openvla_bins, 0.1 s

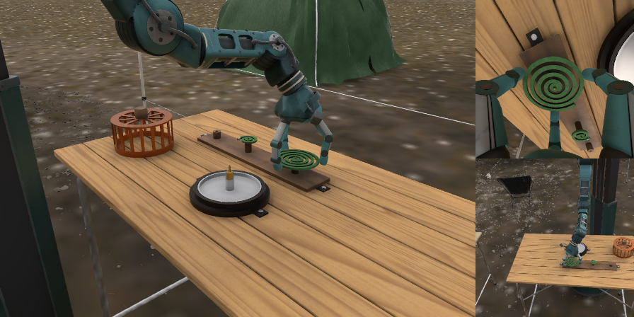R 129 -5 891, 0 91 41, -97 -10 22, 102, tips 0 -63 153, 51 29 153, -49 28 153. Base. Camera 411, 0 -91 -41

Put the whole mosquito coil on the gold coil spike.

128 128 128 128 128 128 146 128 130 128 126 127 128 130 127 128 128 128 128
